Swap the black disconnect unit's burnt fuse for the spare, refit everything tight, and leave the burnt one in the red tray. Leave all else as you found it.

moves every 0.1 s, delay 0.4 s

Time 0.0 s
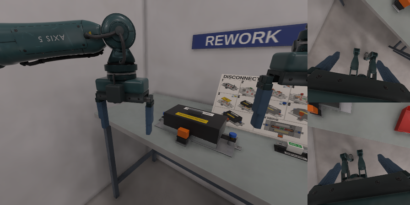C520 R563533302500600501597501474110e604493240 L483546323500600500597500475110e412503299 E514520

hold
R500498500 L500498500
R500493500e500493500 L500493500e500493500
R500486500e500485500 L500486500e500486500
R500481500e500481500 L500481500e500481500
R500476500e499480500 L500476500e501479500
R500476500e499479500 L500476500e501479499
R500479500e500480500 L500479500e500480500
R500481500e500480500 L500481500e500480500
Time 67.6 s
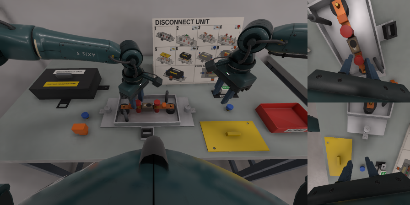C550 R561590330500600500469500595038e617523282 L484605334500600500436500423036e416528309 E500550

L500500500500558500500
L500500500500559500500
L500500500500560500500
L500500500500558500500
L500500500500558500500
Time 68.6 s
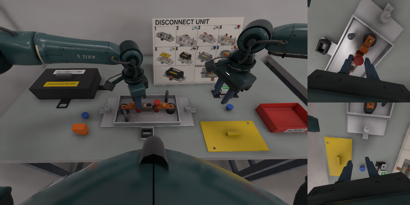C550 R561591330500600500469500595038e617523282 L484605334500600500488500599036e415532309 E500550

L500500500500559501500e500500500
L500500500500559501500
L500500500499559500500
L500500500499558500500
L500500500500556500500e500499500
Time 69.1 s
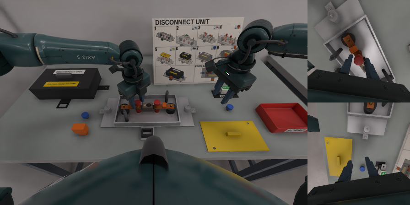C550 R561591330500600500469500595038e617523282 L484605334501600500577499564036e414533309 E500550

L500500500500541500500
L500500500500524500480
L500500500500511500500
L500500500500503500500
hold
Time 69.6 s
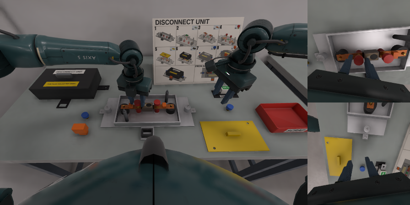C550 R561590330500600500469500595038e617523282 L484605334500600500592500460036e414534309 E500550

L500500500500496500500
L500500500500475500500
L500500500500453500500
L500500500500443500500
L500500500500442500500e501496500
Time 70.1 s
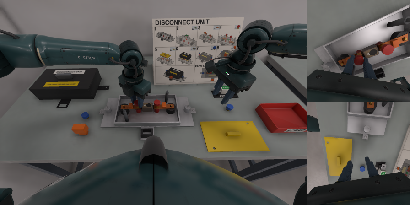C550 R561591330500600500469500595038e617523282 L484605334500600500581499441026e414534309 E500550

L500500500500442500500
L500500500500441500500
L500500500500441500500
L500500500500441500500
L500500500500440500500e501496500
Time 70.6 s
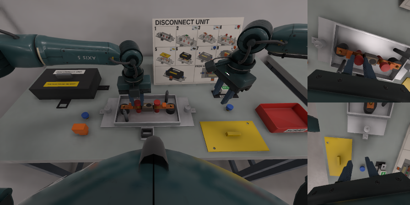C550 R561590330500600500469500595038e617523282 L484604334500600499596500528026e415533309 E500550

L500500500500442500500
L500500500500442500500
L500500500500442500500
L500500500500441500500
L500500500500441500500e501496500
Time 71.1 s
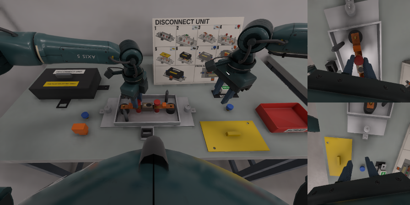C550 R561590330500600500469500595038e617523282 L484604334501600499528500596026e415532309 E500550

L500500500500441500500
L500500499500441500500
L500500499500441500500
L500500499500441500500e502494500
L500500499500441500500
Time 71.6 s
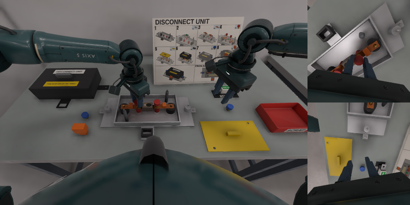C550 R561590330500600500469500595038e617523282 L484604334501600500427501568026e415531309 E500550

L500500499500442500500
L500500500500442500500
L500500500500445500500
L500500500500459500500
L500500500500475500500
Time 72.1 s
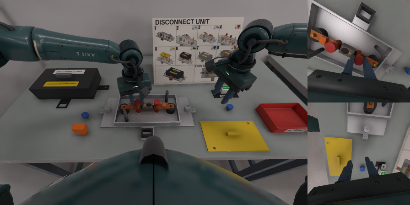C550 R561590330500600500469500595038e617523282 L484604334501600500407500464026e415529309 E500550

L500500500500488500500e502495500
hold
hold
L500500500500500500510
hold
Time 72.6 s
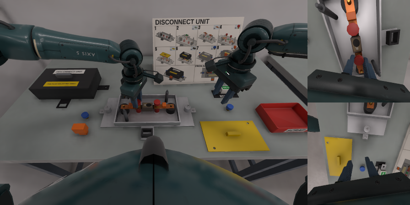C550 R561590330500600500469500595038e617523282 L484604334500600500465500406026e416528309 E500550

hold
hold
L500500500500504500500
L500500500500525500500
L500500500500547500500
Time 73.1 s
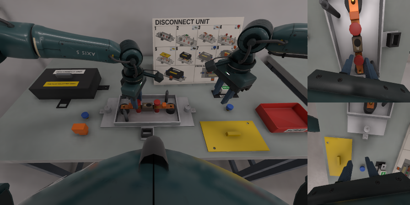C550 R561590330500600500469500595038e617523282 L484604334500600500469500405036e416527309 E500550

L500500500500556500500
L500500500500558500500
L500500500500559500500
L500500500500558500500
L500500500500559500500e500500500
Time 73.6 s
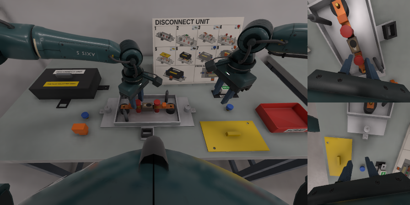C550 R561590330500600500469500595038e617523282 L484604334500600500429500430036e416528309 E500550

L500500500500559500500
L500500500500559500500
L500500500500558500500
L500500500500558500500
L500500500500558500500
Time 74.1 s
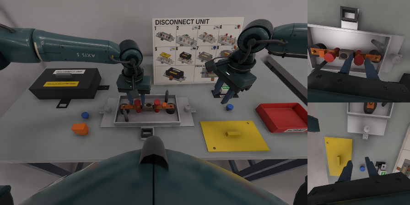C550 R561590330500600500469500595038e617523282 L484604334500600500402501522036e415530309 E500550

L500500500500558500500
L500500500500559500500e500500500
L500500500500559500500
L500500500500559500500
L500500500500558500500
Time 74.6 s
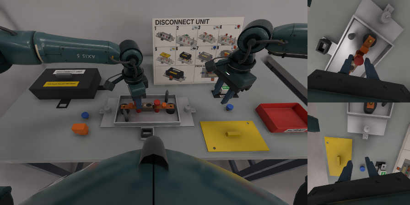C550 R561590330500600500469500595038e617523282 L484604334500600500476500597036e415532309 E500550

L500501500500558500500
L500500500500559500500e500500500
L500500500500558501500
L500500500500559501500
L500500500500556500500
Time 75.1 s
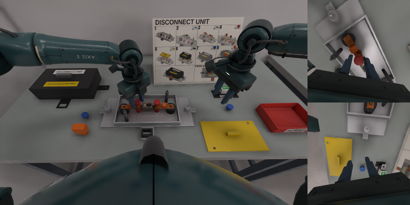C550 R561590330500600500469500595038e617523282 L484604334501600500577500564036e414533309 E500550

L500500500500542500500
L500500500500525500481
L500500500500511500500
hold
hold
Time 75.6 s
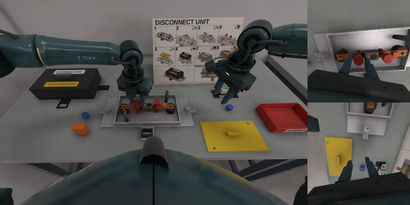C550 R561591330500600500469500595038e617523282 L484604334500600500589500454036e414534309 E500550

L500500500500496500500
L500500500500475500500e501496500
L500500500500453500500
L500500500500443500500
L500500500500441500500
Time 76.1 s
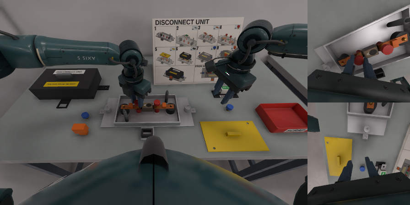C550 R561591330500600500469500595038e617523282 L484604334500600500581500441026e414534309 E500550

L500500500500441500500
L500500500500441500500e501495500
L500500500500442500500
L500500500500442500500
L500500500500441500500
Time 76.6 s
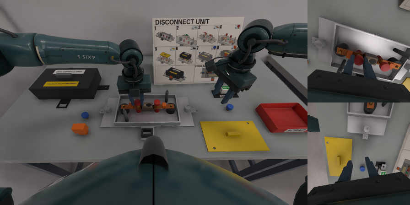C550 R561590330500600500469500595038e617523282 L484604334500600500599500517026e415533309 E500550

L500500500500441500500
L500500500501442500500
L500500500501441500500e501496500
L500500500500440500500
L500500500500441500500
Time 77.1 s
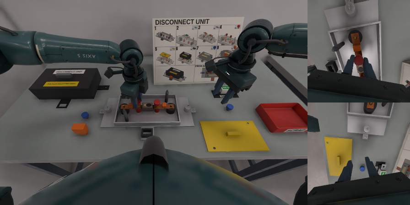C550 R561590330500600500469500595038e617523282 L484604334500600499517501599026e415532309 E500550

L500500500501441500500
L500500500501441500500e502494500
L500500500500441500500
L500500500500442500500
L500500500500441500500
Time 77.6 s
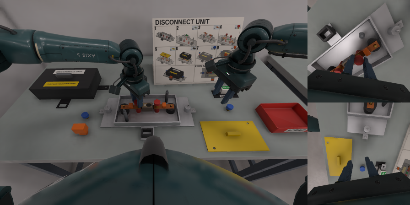C550 R561590330500600500469500595038e617523282 L484604334500600499427501568026e415531309 E500550

L500500500500441500500
L500500500500441500500e502494500
L500500500500444500500
L500500500500458500500
L500500500500474500500
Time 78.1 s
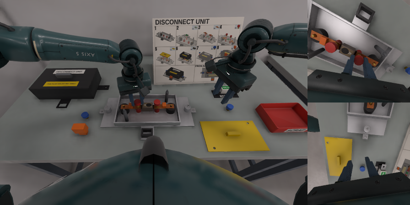C550 R561590330500600500469500595038e617523282 L484604334501600500406501465026e415529309 E500550

L500500500500488500500
hold
hold
L500500500500500500510
hold
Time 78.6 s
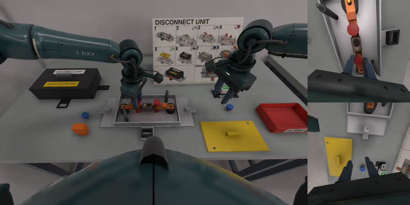C550 R561590330500600500469500595038e617523282 L484604334500600500468500405026e416527309 E500550

hold
hold
L500500500500505500500
L500500500500525500500
L500500500500547500500
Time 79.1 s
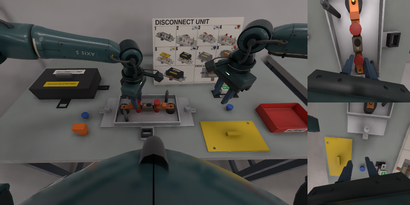C550 R561590330500600500469500595038e617523282 L484604334501600500469500405035e416527309 E500550

L500500500500557500500
L500500500500558500500e500501500
L500500500500558500500
L500500500500559500500
L500500500500558500500
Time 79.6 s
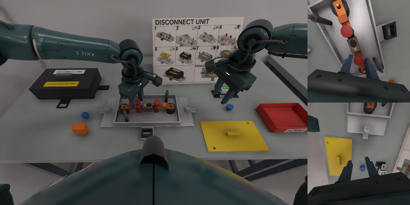C550 R561590330500600500469500595038e617523282 L484604334501600500437500423036e416528309 E500550

L500500500500558500500
L500500500500558500500
L500500500500558500500e500500500
L500500500500559500500
L500500500500558500500
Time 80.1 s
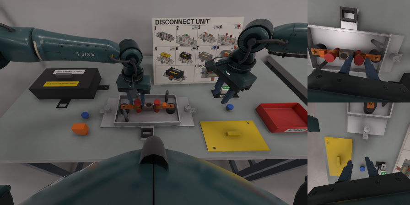C550 R561590330500600500469500595038e617523282 L484604334501600499403501523036e415530309 E500550

L500501500500559500500
L500500500500559500500
L500500500500559500500e500500500
L500500500500558500500
L500500500500559500500
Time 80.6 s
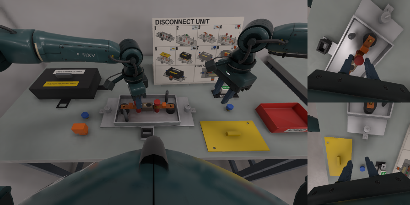C550 R561590330500600500469500595038e617523282 L484604334500600499487501599036e415532309 E500550

L500500500500559500500
L499500500500558500500
L500500500500559500500
L500500500500559500500e500500500
L500500500500556500500
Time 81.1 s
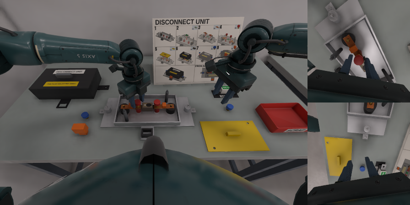C550 R561590330500600500469500595038e617523282 L484604334500600500577500564036e415533309 E500550

L500500500500541500500
L500500500500525501480
L500500500500511501500
L501500500500503500500
hold
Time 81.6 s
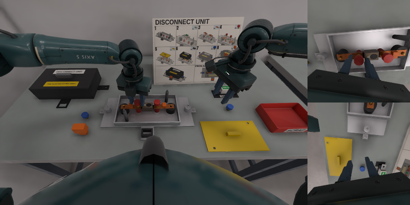C550 R561590330500600500469500595038e617523282 L484604334501600500589499454036e414534309 E500550

L500500500500496500500
L500500500500475500500
L500500500500453500500e501496500
L500500500500444500500
L500500500500442500500
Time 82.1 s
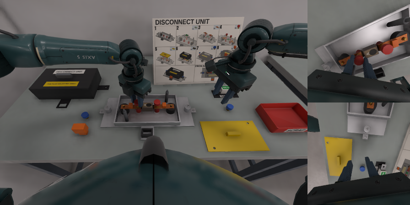C550 R561590330500600500469500595038e617523282 L484604334500600500580500441026e414534309 E500550

L500500500500441500500
L500500500500441500500
L500500500500441500500e501495500
L500500500501441500500
L500500500501441500500
